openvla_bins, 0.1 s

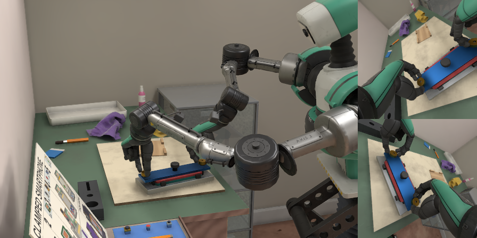R 72 121 1409, 6 95 31, -88 -10 47, 23, tips 16 28 124, 24 64 124, 6 69 125, -10 43 56, -22 41 51. L -100 146 1329, 6 95 29, 36 25 -90, 25, tips 17 -27 124, 25 -68 126, 6 -65 125, -10 -43 56, -22 -42 51. Base. Camera 599, 0 -96 -29

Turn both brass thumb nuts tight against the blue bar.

128 123 127 126 129 129 124 128 125 127 128 133 128 128 131 128 128 129 127 128 128 128 128 123 126 129 127 129 124 128 132 128 128 124 128 128 124 128 128 128 129 128 130 130 128 128 128
